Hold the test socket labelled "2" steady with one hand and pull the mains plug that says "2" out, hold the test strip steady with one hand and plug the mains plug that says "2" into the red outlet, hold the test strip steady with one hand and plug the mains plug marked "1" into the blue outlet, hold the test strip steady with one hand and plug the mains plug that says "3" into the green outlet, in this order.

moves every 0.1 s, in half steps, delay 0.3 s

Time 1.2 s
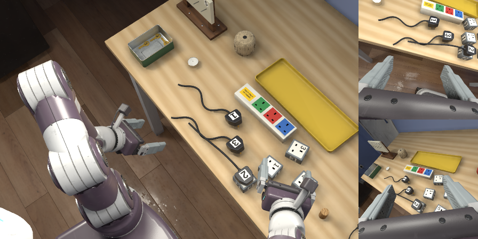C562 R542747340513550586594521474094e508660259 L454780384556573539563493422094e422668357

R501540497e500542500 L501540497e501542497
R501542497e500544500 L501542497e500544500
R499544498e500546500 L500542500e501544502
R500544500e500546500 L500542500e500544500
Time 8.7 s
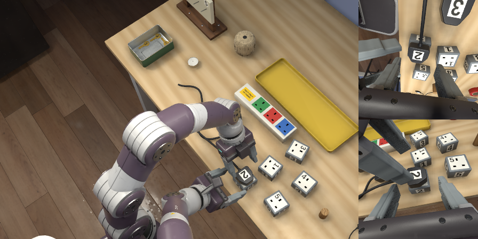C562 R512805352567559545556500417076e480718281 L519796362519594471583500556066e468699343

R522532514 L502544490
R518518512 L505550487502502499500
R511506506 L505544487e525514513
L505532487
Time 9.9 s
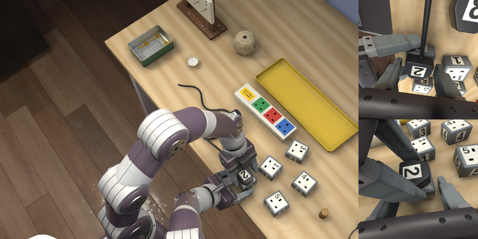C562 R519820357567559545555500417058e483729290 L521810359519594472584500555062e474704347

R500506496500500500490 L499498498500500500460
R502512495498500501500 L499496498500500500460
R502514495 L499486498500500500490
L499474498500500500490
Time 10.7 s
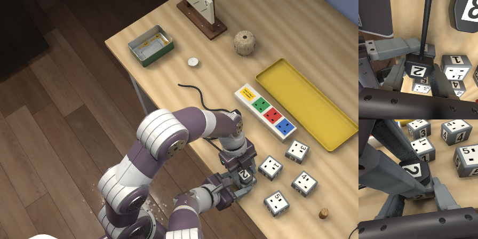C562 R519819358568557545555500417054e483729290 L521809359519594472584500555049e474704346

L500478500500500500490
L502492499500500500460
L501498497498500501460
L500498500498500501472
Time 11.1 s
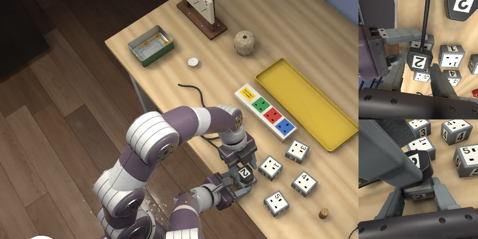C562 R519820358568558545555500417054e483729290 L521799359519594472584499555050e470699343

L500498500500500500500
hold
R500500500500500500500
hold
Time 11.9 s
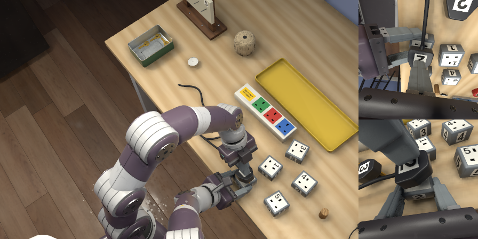C562 R519820358568558545555500417054e483729290 L521799359519594471584500555000e469699343

L499498498500500500540
L501500497500500500540
L501500497500500500526
hold
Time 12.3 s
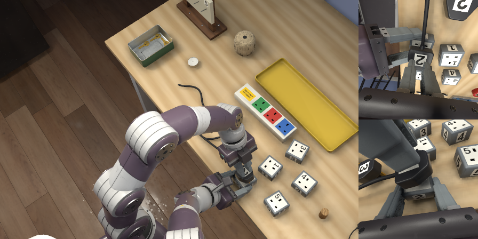C562 R519820358568558545555500417054e483729290 L521799359519594471584500555031e469699343

L499498498
hold
L499500498497500499500
L498500501494500496500
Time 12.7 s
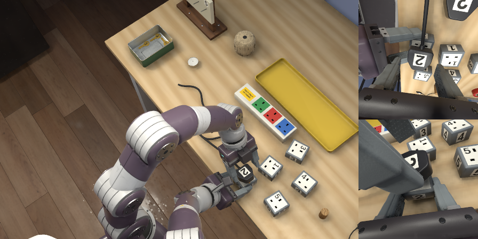C562 R519820358568558545555500417054e483729290 L521799359519594471584500555066e469699343

L497504503485500491500
L496508506477500488500
L498514505477500488500
L502520499483500490500
L505520491488500492500
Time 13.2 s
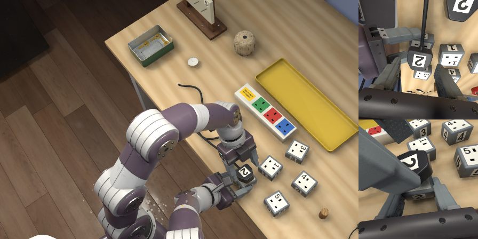C562 R519820358568558545555500417054e483729290 L520799360522591466584501555066e469700345

L505518487
L502512490
hold
L501500497
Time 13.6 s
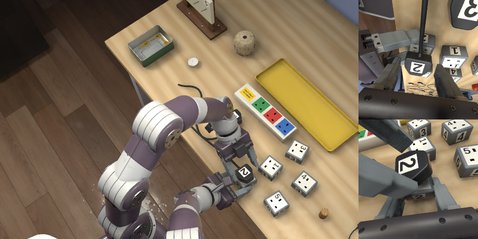C562 R519820358568558545555500417054e483729290 L521803360528584453584502554066e471705352

L501498497502498499460
L499498498502498499460
L499498498500500500460
L499498498500500500490
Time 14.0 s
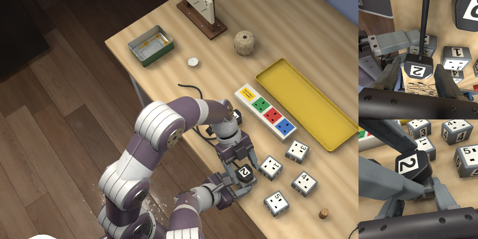C562 R519820358568558545555500417054e483729290 L521805359528584453584502554066e472706353

L499498498501500502490
L501498497501500502490
hold
hold
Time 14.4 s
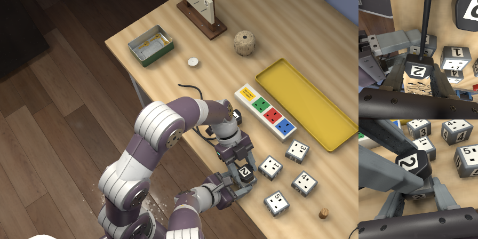C562 R519820358568558545555500417054e483729290 L521805359529584453584502555049e472706352

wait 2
L499484498
R501500497500500500522 L499470498
L502472504503498501500
R498496496 L508480512505490502500
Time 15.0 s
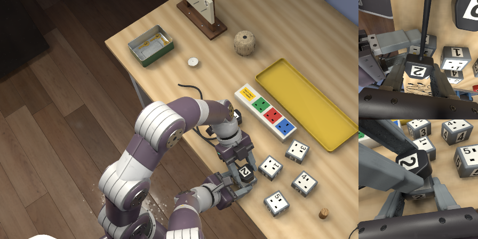C562 R519820358568558545555500417054e483729290 L521805359528584454584502555049e472706352

R489486490 L517486528509474505500
R477474482 L522486540513458510500
R468452477 L526478550515448513500
R468434477500498500506 L528470553515444513500
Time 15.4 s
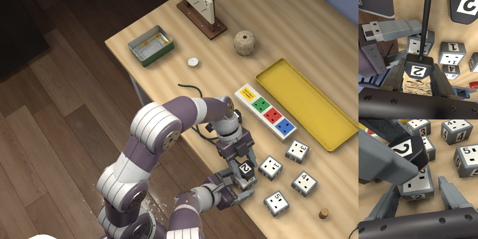C562 R519820358568559545555500417076e483729290 L522800361529585456582502558049e470703350

R489428490496492502500 L528466558513444514500
R518432512491482504500 L529468559510444513500
R556448538485466505500 L534470562506444508500
R582464557481452506500 L535474563503442503500
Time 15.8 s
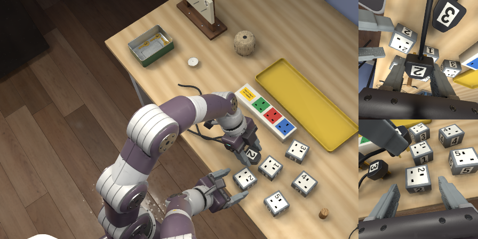C562 R513810354567558546556500417082e480721284 L527796371534591476556501583049e469700347

R586476569487444515500 L535476563501442502500
R576482573496444526500 L531480560500442500500
R559488572509454540500 L530488557502442499500
R542492571517460547500 L527494556502442499500
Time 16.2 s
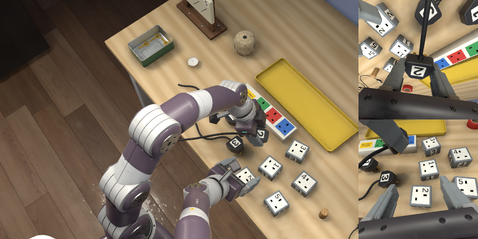C562 R523800361553566554574495433082e490712280 L534790385534594494516500599049e471700348

R545498561516450530500 L525500552501442502500
R557502549515436504500 L523508547501444502500
R566508536515432485500 L520520539502450499500
R569512526516434473500 L515526533502458499500
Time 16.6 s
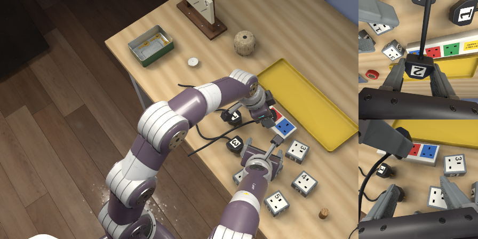C562 R536798378512572568591519463082e508712287 L541787398533594508473501596049e475703351

R563514518517442470500 L511528524502476499500
R558514513516452471500 L506526513
R543512509512466477500 L502514504
R526508504509480485500
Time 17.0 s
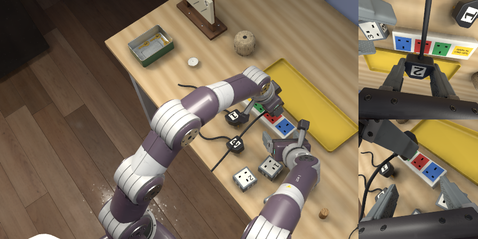C562 R549800387482566573598514512082e525727293 L545791408528594520440501580049e481709354

R511502500506492493500 L498498496
R504498498
hold
hold
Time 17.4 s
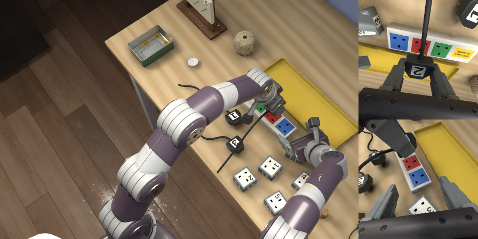C562 R558803389472564572592496539082e534740296 L546795410527594521437501578049e483711356

hold
R496508502500500500494 L499500498
R494520507 L499502498
R490536513 L499504498
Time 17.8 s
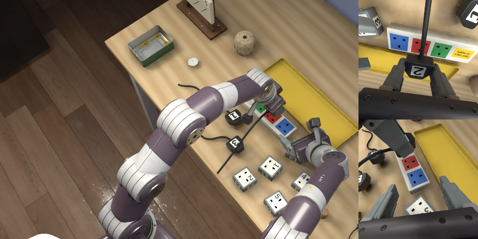C562 R559803389473563573592495539082e534741296 L546795410527594521437501578049e483711356

R490546517502500499500 L500506500
R490548517 L500508500501500502500
R492544517 L500510500
R494534511 L499510498
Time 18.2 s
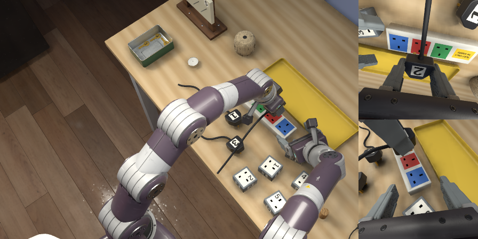C562 R558809391472563572592495539078e534745297 L546796410527594521437501578049e483712356

R495526509 L499508498
L499504498
R497502499 L499502498
hold
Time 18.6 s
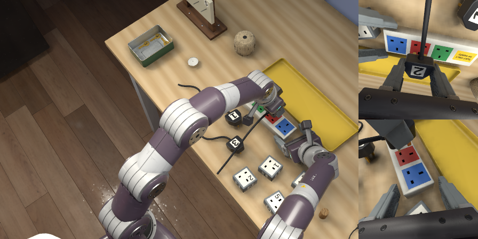C562 R556818395472563573592495539076e534754300 L547799410527594521437500578049e484713357

hold
hold
R498498496500500500484
hold
hold
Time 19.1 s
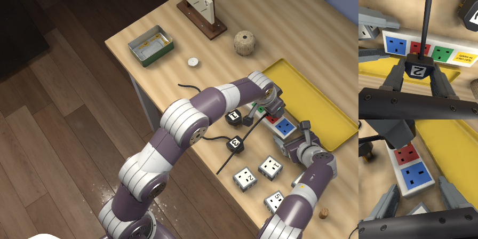C562 R556819395473563573592495539076e534756301 L547800411527594521437500578049e484714357

hold
hold
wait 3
R499500498
R499504498
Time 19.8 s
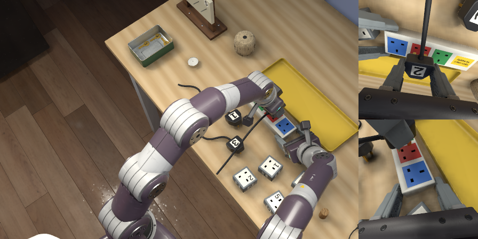C562 R556819395472563573592495539064e534756301 L547800410527594521437500578049e484713357

R498508496
hold
hold
R498508496497502499500 L503502501500504500500
L503504503500508500500
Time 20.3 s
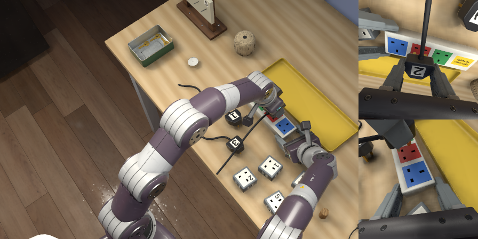C562 R556819395472562573592495539064e534757301 L546800410527594522437500578049e484714357

L504506505500510500500
L503506503500508500500
L503502501500504500500
L502498499500502500500
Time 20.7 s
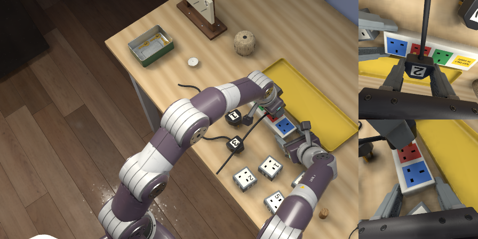C562 R556819395472562573592495539064e534756301 L547800411527594521440500580049e485714358

hold
hold
L499500498
L499504498501502497500
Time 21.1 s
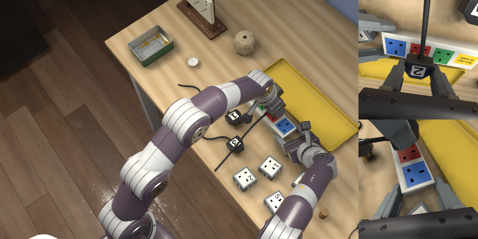C562 R556819395472562573592495539064e534756301 L548801412528594519443500582049e485716359

L499514498
L498520496
L498524496
L498526496
L498530496499500503500
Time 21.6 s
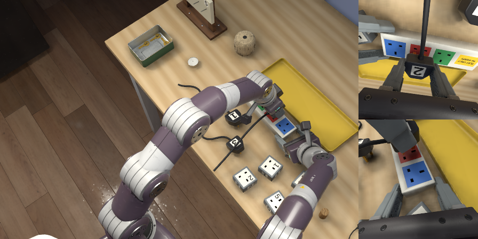C562 R556819395472562573592495539064e534757301 L548803412529594519444500583049e485716360

L498534495
L496536495497500503500
L495536494
hold
